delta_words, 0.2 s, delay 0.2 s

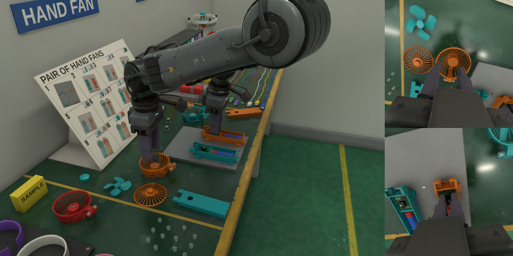R 64 480 823, -7 100 -4, 34 6 94, 11. L -118 441 653, 0 100 0, 28 0 96, 36. Base. Camera 524, -1 50 87, 100 2 0

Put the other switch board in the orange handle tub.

R down 3 near 1 tipaway 2 tipright 4 close 5 L right 0 B500500500
